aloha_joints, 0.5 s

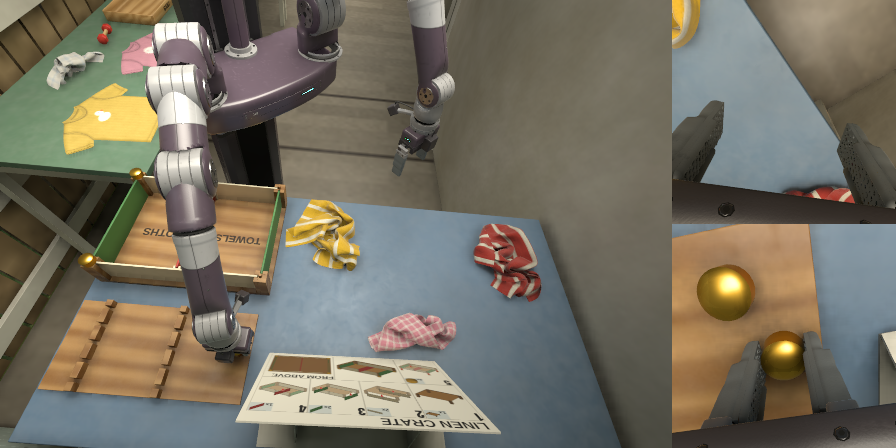R joints 29 88 11 38 -1 43 16, 515 -442 823, -1 0 -100, 70 71 -1, 33. L joints 1 26 36 88 0 30 -1, 454 196 1022, 0 0 -100, 0 100 0, 94. Torso joints 851. Base. Camera 767 -408 1644, -38 40 -83, 66 75 6
[0.019, 0.452, 0.621, 1.541, -0.002, 0.528, -0.017, 1.00, 0.505, 1.529, 0.196, 0.669, -0.011, 0.753, 0.282, 0.35, 0.851, 0.000, 0.000, 0.000]

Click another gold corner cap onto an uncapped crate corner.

[0.019, 0.451, 0.622, 1.542, -0.002, 0.527, -0.018, 1.00, 0.502, 1.322, 0.270, 0.825, -0.012, 0.730, 0.285, 0.00, 0.852, 0.000, 0.000, 0.000]
